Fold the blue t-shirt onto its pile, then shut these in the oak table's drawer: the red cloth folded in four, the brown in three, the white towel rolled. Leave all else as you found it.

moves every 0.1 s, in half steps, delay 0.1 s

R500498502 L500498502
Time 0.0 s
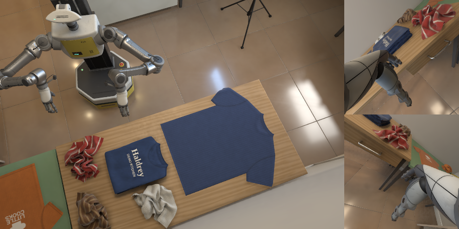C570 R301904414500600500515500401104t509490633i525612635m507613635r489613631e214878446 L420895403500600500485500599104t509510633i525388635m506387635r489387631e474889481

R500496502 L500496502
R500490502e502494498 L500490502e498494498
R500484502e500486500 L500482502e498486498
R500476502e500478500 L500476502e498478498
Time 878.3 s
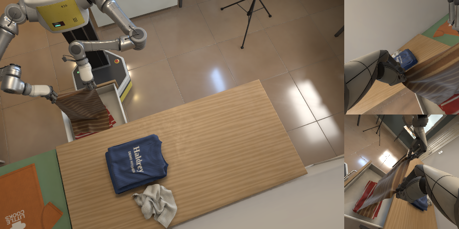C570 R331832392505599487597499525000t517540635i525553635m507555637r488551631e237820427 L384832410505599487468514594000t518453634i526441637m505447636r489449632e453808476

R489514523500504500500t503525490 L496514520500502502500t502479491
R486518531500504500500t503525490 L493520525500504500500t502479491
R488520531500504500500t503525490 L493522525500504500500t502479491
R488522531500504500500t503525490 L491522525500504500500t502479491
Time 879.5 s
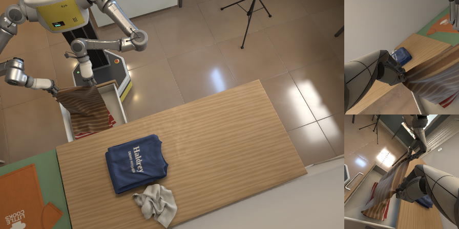C570 R326844408505599487598497517000t517540635i525553635m507555637r488551631e224828437 L379844422505599487475514596000t518453634i526441637m505447636r489449632e454817479

R489518525t503525490 L495520522500504500500t502479491
R491518527500502502500t503525490 L493520523t502479491
R491520525500504502500t503525490 L495520524t502479491
R494520515504502502500t503525490 L498520514504502502500t502479491
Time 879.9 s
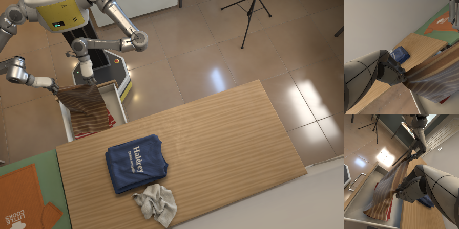C570 R324848413505599486599497516000t517540635i525553635m507555637r488551631e221831440 L378848426505599487477514596000t518453634i526441637m505447636r489449632e454821480

R498518502508500503500t503525490 L502518502508502503500t502479491e505502507
R503516488508500503500t503525490 L507514489508500503500t502479491e505496505
R507512479506500503500t503525490 L510512481t502479491e505498505
R507510477504500502500t503525490 L511510477504500502500t502479491
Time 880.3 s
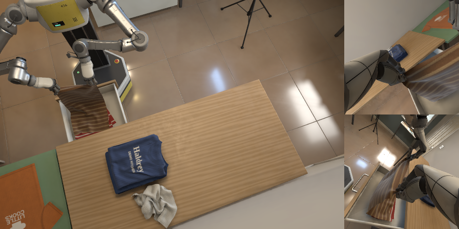C570 R324853413504600491599498515000t517540635i525553635m507555637r488551631e222833441 L378853425503600491477509597000t518453634i526441637m505447636r489449632e454822481

R507508477504500502500t503525490 L511510477504500502500t502479491
R507512477504500502500t503525490 L511512479504500502500t502479491
R507518479t503525490 L510516481t502479491
R506520481t503525490 L508520481t502479491
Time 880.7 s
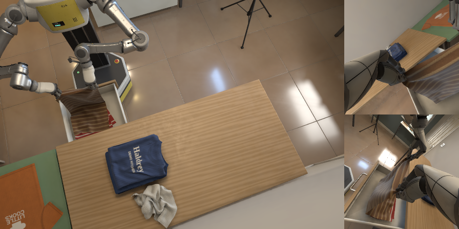C570 R326855408503600494599498515000t517540635i525553635m507555637r488551631e225833439 L380855421502600494477506597000t518453634i526441637m505447636r489449632e454822482

R506520481502500502500t503525490 L508522481502500500500t502479491
R504520480t503525490 L510522483t502479491
R504520480t503525490 L510522483502500502500t502479491
R506520481t503525490 L508522483t502479491
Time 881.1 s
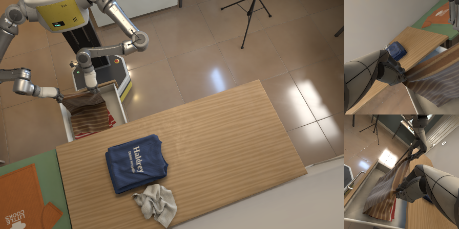C570 R327860404502600495599499515000t517540635i525553635m507555637r488551631e228835438 L381860416502600496477505597000t518453634i526441637m505447636r489449632e454824482

R506522481502500502500t503525490 L508522481t502479491
R504522480t503525490 L508522481502500502500t502479491
R504522480502500502500t503525490 L508522483t502479491
R504520480t503525490 L508520483t502479491
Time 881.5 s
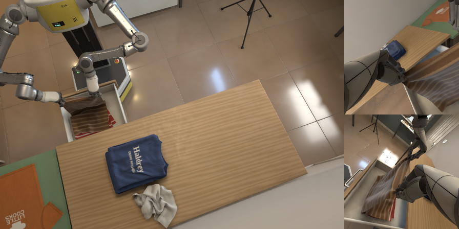C570 R329865399502600497599499515000t517540635i525553635m507555637r488551631e231837436 L383865411501600497477503597000t518453634i526441637m505447636r489449632e454826482

R506520481502502500500t503525490 L508520483500500500500t502479491
R506520481t503525490 L510522481502500500500t502479491e498502498
R504522480502500502500t503525490 L510522481t502479491
R504522480t503525490 L508520481t502479491
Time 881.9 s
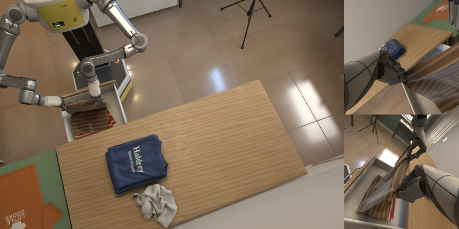C570 R330870394502600498599499515000t517540635i525553635m507555637r488551631e234839435 L385870407501600499477502597000t518453634i526441637m505447636r489449632e453827482

R504520480t503525490 L508522483502500502500t502479491
R504520480500500502500t503525490 L510522483t502479491
R506522481502500502500t503525490 L508522483t502479491
R504516486t503525490 L507516489t502479491
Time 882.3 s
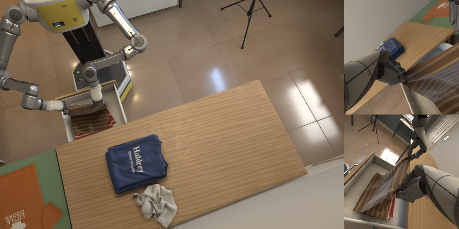C570 R332875389500600500599500515000t517540635i525553635m507555637r488551631e239840434 L386875401501600500477500597000t518453634i526441637m505447636r489449632e451829481

Rt503525490 L504506497t502479491
Rt503525490 Lt502479491
Rt503525490 Lt502479491
Rt503525490 Lt502479491
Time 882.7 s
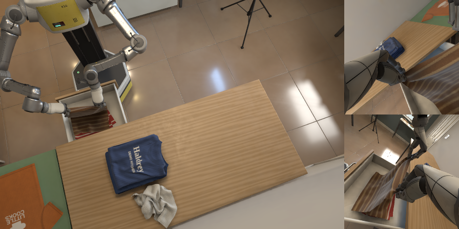C570 R333877388500600500599500515000t517540635i525553635m507555637r488551631e240840433 L387877400500600500477500597000t518453634i526441637m505447636r489449632e451829481

Rt503525490 Lt502479491
Rt503525490 Lt502479491
Rt503525490 Lt502479491
Rt503525490 Lt502479491
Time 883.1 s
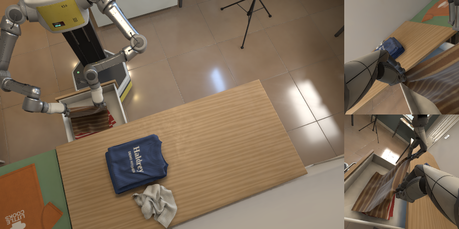C570 R333877388500600500599500515000t517540635i525553635m507555637r488551631e240840433 L387877400500600500477500597000t518453634i526441637m505447636r489449632e451829481

Rt503525490 Lt502479491
Rt503525490 Lt502479491
Rt503525490 Lt502479491
Rt503525490 Lt502479491
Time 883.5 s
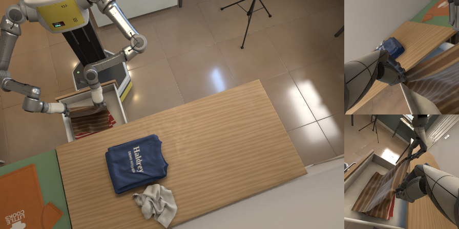C570 R333877388500600500599500515000t517540635i525553635m507555637r488551631e240840433 L387877400500600500477500597000t518453634i526441637m505447636r489449632e451829481

Rt503525490 Lt502479491
Rt503525490 Lt502479491
R501506494t503525490 L502508496502498500500t502479491
R504518482500498500500t503525490 L505518489t502479491
R507524475500496500500t503525490 L508526483500496502500t502479491
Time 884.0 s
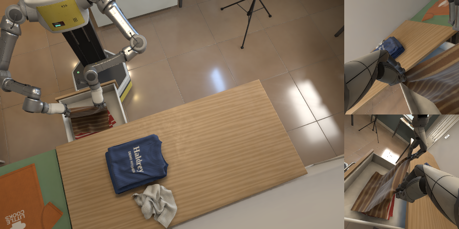C570 R333878387500600500599500515000t517540635i525553635m507555637r488551631e240841433 L387878399501600501476499597000t518453634i526441637m505447636r489449632e451829481

R507526473t503525490 L510528481t502479491
R507526475500498502500t503525490 L508526483498496500500t502479491
R507524477500496502500t503525490 L508524485498496500500t502479491
R507524475498496500500t503525490 L508526485500496500500t502479491e489508495
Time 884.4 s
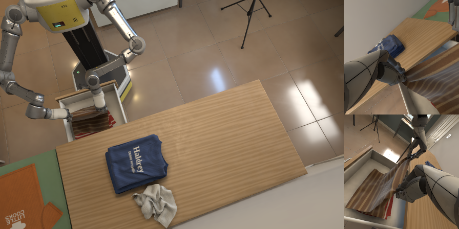C570 R335884381500600501598500518000t517540635i525553635m507555637r488551631e246842431 L389884395500600501474500597000t518453634i526441637m505447636r489449632e448832480

R507526475498496500500t503525490 L508526483500496500500t502479491e487508494
R507526477t503525490 L508526483t502479491e486512496
R507524479t503525490 L508526487498498500500t502479491e488512497
R504524480500498502500t503525490 L507524489t502479491
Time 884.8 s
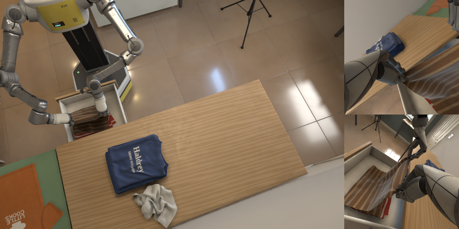C570 R337890375501600500598499520000t517540635i525553635m507555637r488551631e252842430 L390890390500600501472499596000t518453634i526441637m505447636r489449632e446834479

R504524482t503525490 L506524487500496502500t502479491
R504522482498498500500t503525490 L506526487t502479491
R504522480498498500500t503525490 L506524487498498500500t502479491
R506524483t503525490 L508524487498498500500t502479491
